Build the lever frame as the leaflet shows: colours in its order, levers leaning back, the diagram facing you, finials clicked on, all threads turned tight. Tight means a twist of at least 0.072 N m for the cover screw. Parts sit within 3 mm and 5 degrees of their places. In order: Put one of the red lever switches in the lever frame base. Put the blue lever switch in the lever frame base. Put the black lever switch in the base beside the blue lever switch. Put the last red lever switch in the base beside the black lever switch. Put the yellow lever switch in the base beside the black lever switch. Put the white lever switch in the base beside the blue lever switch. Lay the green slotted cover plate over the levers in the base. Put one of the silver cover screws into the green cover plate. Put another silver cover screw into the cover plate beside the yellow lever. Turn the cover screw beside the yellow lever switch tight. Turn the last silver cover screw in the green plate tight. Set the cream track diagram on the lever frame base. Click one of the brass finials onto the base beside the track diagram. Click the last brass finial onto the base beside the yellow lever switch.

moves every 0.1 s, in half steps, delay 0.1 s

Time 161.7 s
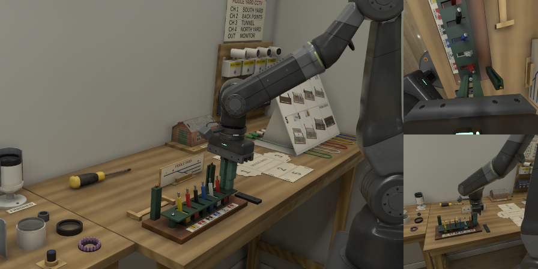C516 R523612518500600500435500576008e587491496

R502500499498610501500
R502500499498610501500
R502500499500610500500
R502500499500608500500
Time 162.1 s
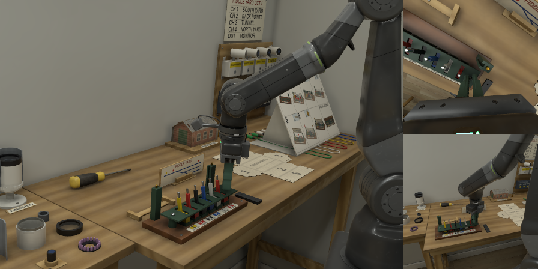C516 R523612518500600500513500599008e587491496

R502500499500608500500
R500500500500610500500
R500500500498610501500
R500500500498608501500
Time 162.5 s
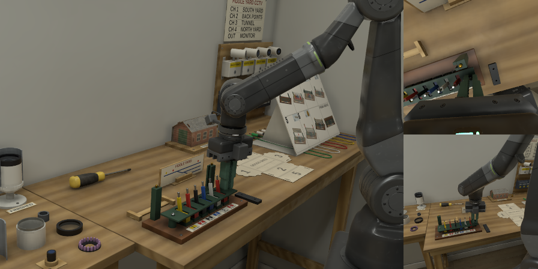C516 R523612518501600500582499557008e587491496

R500500500500608500500
R500500500500610500500
R502500499500610500500
R500500500501610502500
